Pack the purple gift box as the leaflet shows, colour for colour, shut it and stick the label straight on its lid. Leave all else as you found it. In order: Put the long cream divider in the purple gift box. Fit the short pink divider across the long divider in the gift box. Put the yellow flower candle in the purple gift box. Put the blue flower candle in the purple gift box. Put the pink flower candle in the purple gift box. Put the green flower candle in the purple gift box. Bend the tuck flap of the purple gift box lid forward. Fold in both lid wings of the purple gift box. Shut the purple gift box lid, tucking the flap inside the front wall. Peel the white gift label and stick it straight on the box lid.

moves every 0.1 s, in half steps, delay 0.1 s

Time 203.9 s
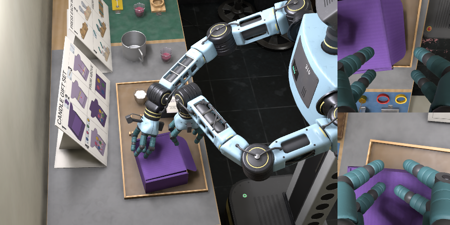C552 R485894509470580448467543584024t519480631i519520631m481509625r481480631e555830587 L524873510501600499599499516052t519534631i519466631m481466631r481534631e573822453

R500506500 L457510499499478512500
R497496504 L462510499498480510500
R494484505m500550502 L471508501497486508500
R493474508m500545501 L483504502
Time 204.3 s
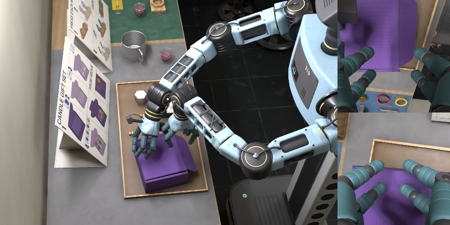C552 R486891507471581449468542585024t519480631i519520631m481521629r481480631e555828588 L518875510496600499596504527052t519534631i519466631m481466631r481534631e572822455

R495470507m500538499
R498468505m500527498
R501472502m500512499
R503478501m500485502
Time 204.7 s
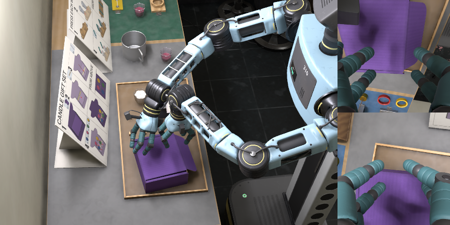C552 R484886509470581449468542585024t519480631i519520631m481557631r481480631e554826590 L516875510495600498596506528052t519534631i519466631m481466631r481534631e572822456

Rm500467502
Rm500466500
Rm500475498
hold
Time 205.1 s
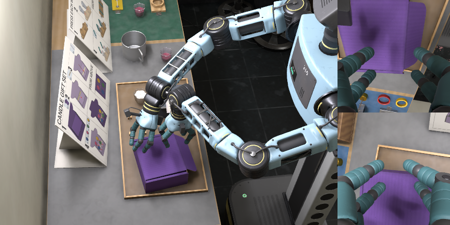C552 R484884508470580448468542585024t519480631i519520631m481529633r481480631e554825591 L516875510495600498596506528052t519534631i519466631m481466631r481534631e572822455

hold
hold
L505500502
L506500504
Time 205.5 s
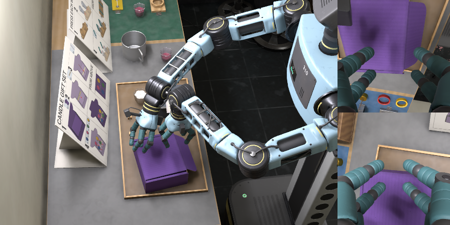C552 R484884508470580448468543585024t519480631i519520631m481521631r481480631e554825591 L516875510495600498596506528052t519534631i519466631m481466631r481534631e572822455

R504500500 L506500504
hold
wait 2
L504498500
L508498503 B502500500
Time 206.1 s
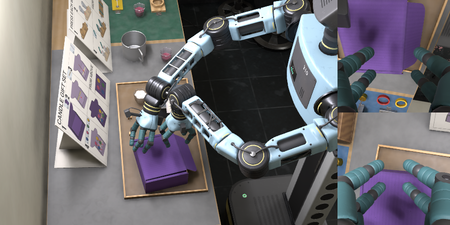C552 R484885508470580448468543585024t519480631i519520631m481521631r481480631e554825591 L517875511495600498596506528052t519534631i519466631m481466631r481534631e572822455

L513500503 B505500500
L520500504 B508500500
L524502504 B511501500
L530500505 B513501500
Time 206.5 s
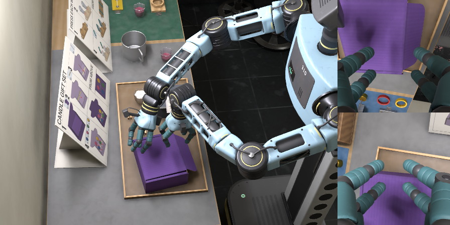C552 R481885508470580448468543585024t519480631i519520631m481521631r481480631e551825590 L517875511494600498596506528052t519534631i519466631m481466631r481534631e570823454

R502498499 L533500504 B514501500
L537498506 B514500500
L540498509e506500486 B515501500
L540498509 B515501500
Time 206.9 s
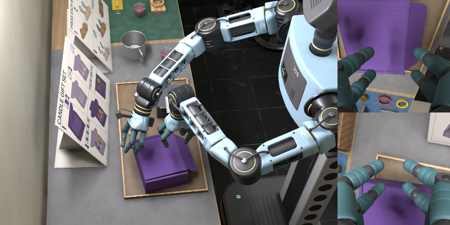C552 R475885507470580448468543585024t519480631i519520631m481521631r481480631e545825589 L516875511494600498596506528052t519534631i519466631m481466631r481534631e565824450

L538500505 B514501500
L534500505 B512500501
L531500504 B511500501
L527498504 B509500500
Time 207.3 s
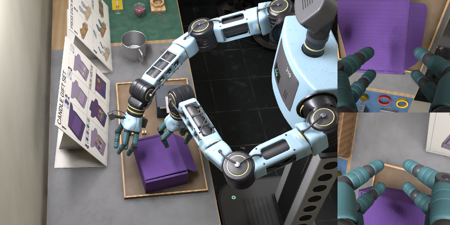C552 R470885505470580448468543585024t519480631i519520631m481521631r481480631e539825588 L516875510494600498596506529052t519534631i519466631m481466631r481534631e561824447

L520498504 B506501499
L513498503
hold
hold
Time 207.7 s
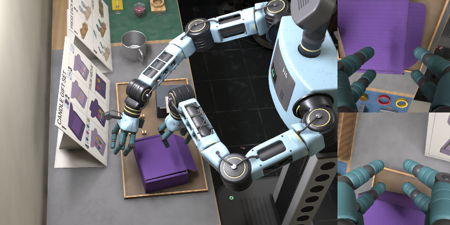C552 R468885505470580448468543585024t519480631i519520631m481521631r481480631e538825588 L517875510495600498596506528052t519534631i519466631m481466631r481534631e559825446

hold
L501500502
hold
hold
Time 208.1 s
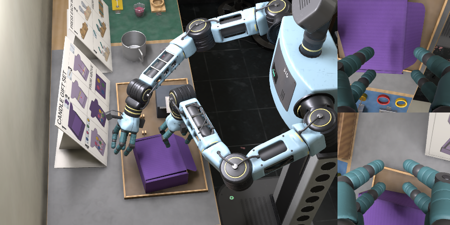C552 R468885505470580448468543585024t519480631i519520631m481521631r481480631e538825588 L517875511495600498596506528052t519534631i519466631m481466631r481534631e559825446

hold
hold
R510506497497494499500 L510506502497500508500t500507500i500493500m500493500r500507500
R514514493494488496500 L517514503495500516500t500512500i500488500m500488500r500512500
R524528486490480494500 L530526505492500529500m500489500
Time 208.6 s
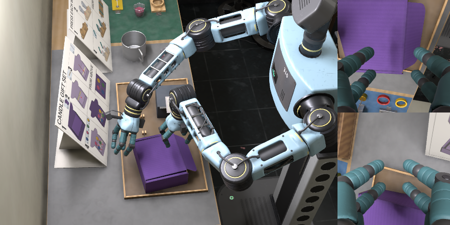C552 R469885505471580447467543584024t519480631i519520631m481521631r481480631e538826587 L517876511493600497596508528057t519537631i519464631m481463631r481537631e560825446

R530536480488474490500 L537534506489500537500
R531542482488474490500 L545540509487500542500
R526542485491480491500 L546542511487500545500
R519542493494488496500 L546542511487500545500
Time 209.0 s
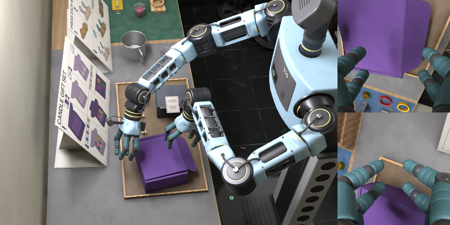C552 R473891502483578440458550576024t519480631i519520631m481521631r481480631e540831583 L522881511473596491592529527075t519546631i519455631m481454631r481546631e562829444

R514542497 L546542511487500545500
R512536501 L546542511487500547500
R513530504 L546544511487500547500e503530528
R516518505 L546544511487502547500
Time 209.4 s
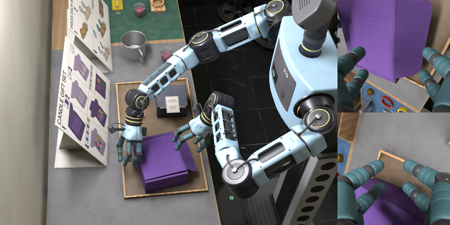C552 R475898501486577437456552573024t519480631i519520631m481521631r481480631e542834580 L529888513449585484581553524075t519546631i519455631m481454631r481546631e563834447

R521508507 L546542511488502544500
R523502506 L540536509490500538500
R523500506 L530528507491500531500
L521516505
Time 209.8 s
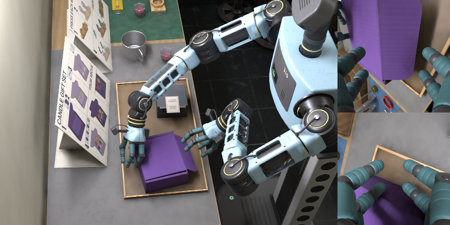C552 R478900502486577437456552573024t519480631i519520631m481521631r481480631e542835584 L535895514430569479566573520075t519546631i519455631m481454631r481546631e564839453

hold
R507498501m500499500
R505498502
hold
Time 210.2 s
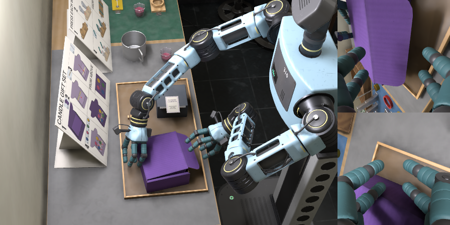C552 R479900502486577437456552573024t519480631i519520631m481520631r481480631e542835585 L537896515426564478561577518075t519546631i519455631m481454631r481546631e564841455

R503498501500500500500r500500499
hold
R504498500
L497502499
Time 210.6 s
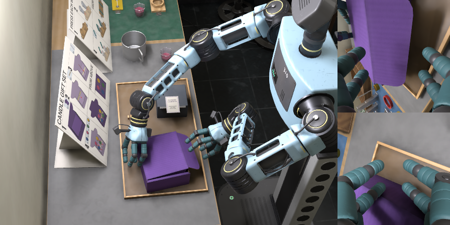C552 R479900502486577438456552573024t519480631i519520631m481520631r481480631e542835585 L537896515427564478562577518075t519546631i519455631m481454631r481546631e564841455

L488506495
L479512493501500497500
L470514490
L468512489503500492500e495484485
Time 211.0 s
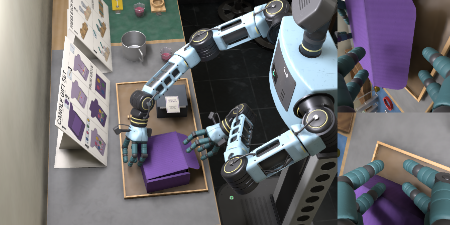C552 R479900502486577438456552573024t519480631i519520631m481520631r481480631e542835585 L533898514427565478562576519075t519546631i519455631m481454631r481546631e564840453

L466504490504500487500
Rr500500501 L469492491505500484500
L474480493504500487500
L480470492504502491500
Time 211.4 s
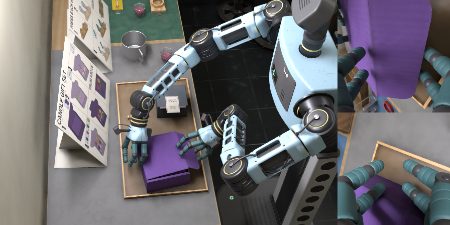C552 R479900502486577438456552573024t519480631i519520631m481520631r481480631e542835585 L528898512432571479568571520075t519546631i519455631m481454631r481546631e563837450

L484464495503502492500
L484462495504500489500
L484462495504500487500
L481464494505500484500
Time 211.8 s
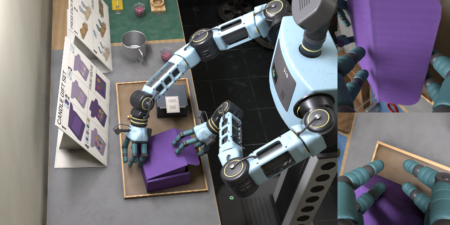C552 R479900502486577437456552573024t519480631i519520631m481520631r481480631e542835585 L525892511437575481572566521076t519546631i519455631m481454631r481546631e563834447

L479464495505500484500
L479466493505500484500e493470486
L476468492505500484500e494472487
L470476490505500484500
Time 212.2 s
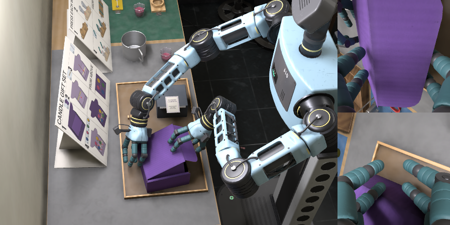C552 R479900502486577437456552573024t519480631i519520631m481520631r481480631e542835585 L522887510444581484578558523076t519546631i519455631m481454631r481546631e562829444

L468484489505500484500
Rm500500501 L465496488504500482500
L465506488506500481500
Rr500500499 L466512490507500479500
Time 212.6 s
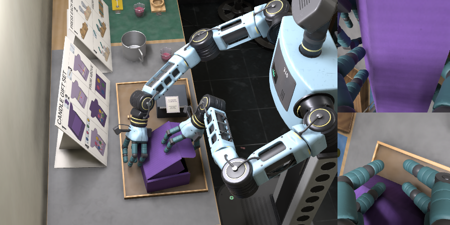C552 R479900502486577438456552573024t519480631i519520631m481520632r481480631e542835585 L516886508453587486583549525076t519546631i519455631m481454631r481546631e562827443

L470514490509500473500
L473514491509500469500t499499500
Rm500499499 L478512491511500463500t500497500i500506500m500506500r500496500
L481510494511500463500t500494500i500515501m500514501r500491500
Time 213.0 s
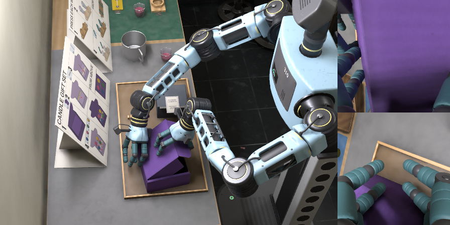C552 R479900502486577437456552573024t519480631i519520631m481520632r481480631e542835585 L512887507467594490590535527082t518547631i519449630m481448630r481547631e561827444

L486510494510500466500t500493500i500517501m500517501r500489500
L491510496509500473500i500517501m500517501
Lt500497500i500514501m500514501r500495500
Rr500500501 Lt500499501i500512502m500512502r500499501
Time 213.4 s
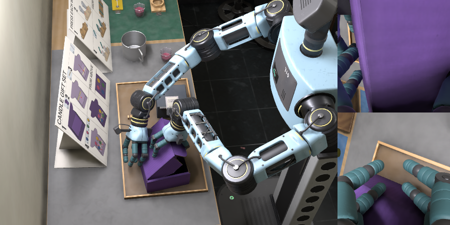C552 R479900502486577437456552573024t519480631i519520631m481520631r481480630e542835585 L509886507477597494593524528079t518543631i519448630m481447630r481541631e561826444

L504518498t500501501i500511502m500511502r500501501
Rr500499501 Li500510502m500510502r500502501
Lt500501500i500509502m500509502r500502500
L506512499t500499500i500512502m500511502r500499500
